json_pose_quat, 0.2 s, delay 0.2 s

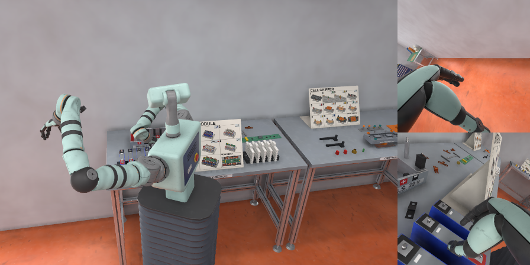R 242 -308 129, 13 -23 -96, -87 -49 0, 20, tips 12 17 104, 13 63 105, 5 37 63. L 399 300 527, 1 0 -100, -100 0 -1, 81, tips 13 10 103, 18 -89 104, 3 -90 105. Base. Camera -461 1245 1287, 23 -82 -52, -95 -30 4
{"right": {"position": [0.242, -0.308, 0.129], "rotation": [0.065, 0.856, -0.500, 0.116], "gripper": 0.020, "thumb": [0.012, 0.017, 0.104], "index": [0.013, 0.063, 0.105], "middle": [0.005, 0.037, 0.063]}, "left": {"position": [0.399, 0.300, 0.527], "rotation": [0.002, -0.706, 0.708, -0.001], "gripper": 0.081, "thumb": [0.013, 0.010, 0.103], "index": [0.018, -0.089, 0.104], "middle": [0.003, -0.090, 0.105]}, "base": [0.000, 0.000, 0.000]}

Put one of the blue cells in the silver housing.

{"right": {"position": [0.242, -0.308, 0.107], "thumb": [0.013, 0.017, 0.104]}}
